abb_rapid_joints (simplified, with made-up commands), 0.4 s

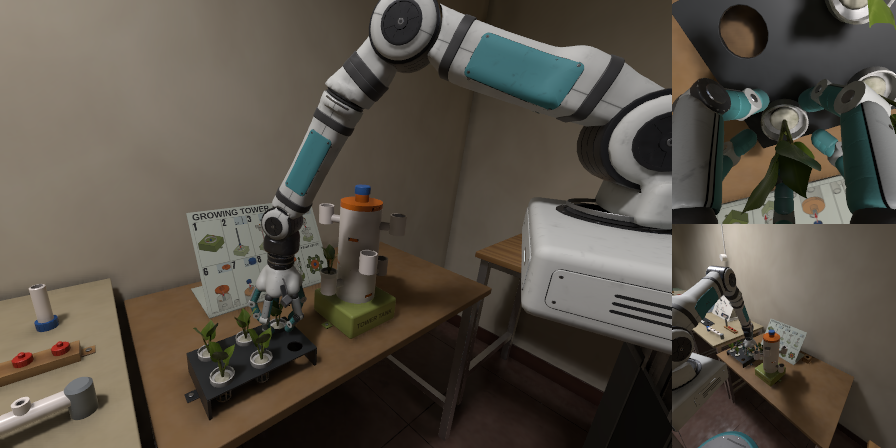R joints -9 60 92 -2 24 17, 621 83 811, 7 -1 -100, 99 -11 7, 53, tips 0 -34 146, 32 -10 147, 20 28 146, -20 28 146, -33 -11 146. Torso joints 792. Base. Camera 199 564 1254, 47 -83 -30, -86 -51 5
MoveAbsJ [-8.8,59.9,92.2,-2.4,24.1,17.0], v10, fine, tool0;
g_MoveTo 53.0;
Set_thumb [0.0,-34.4,146.5];
Set_index [32.4,-10.5,146.6];
Set_middle [20.4,28.1,146.3];
Set_ring [-20.2,27.8,146.4];
Set_little [-33.0,-10.7,146.5];
Set_torso [791.8];
Set_base [0.0,0.0,0.0];

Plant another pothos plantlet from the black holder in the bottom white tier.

MoveAbsJ [-8.8,60.9,91.6,-2.5,23.6,17.1], v20, fine, tool0;
g_MoveTo 25.5;
Set_thumb [0.0,-24.5,146.3];
Set_index [23.4,-7.5,146.5];
Set_middle [15.0,21.5,146.3];
Set_ring [-14.7,20.4,146.4];
Set_little [-23.8,-7.8,146.2];
